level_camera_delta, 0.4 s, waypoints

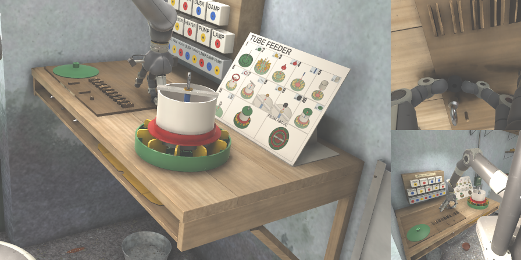R -81 575 1562, -2 100 5, -36 -5 93, 23, tips 0 -27 157, 30 121 161, 0 20 159, -30 117 164. Camera 1433, 4 40 92, 100 -10 0

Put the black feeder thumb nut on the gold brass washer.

R505444478500500500485t500508497i500488509m500490496r500491506
